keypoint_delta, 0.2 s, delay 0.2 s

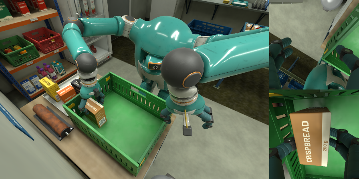R -178 506 358, -8 99 -11, 58 13 80, 51, tips 0 -35 145, 12 34 146, -12 33 146. L 172 357 209, 36 93 9, -92 33 22, 90, tips 0 54 146, 12 -53 147, -12 -53 147. Base. Camera 619, 2 72 69, 100 -3 0

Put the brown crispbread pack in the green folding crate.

R500497500497500496503501504t500496500i500504500m500504500 L500500500t500500500i500500500m500500500
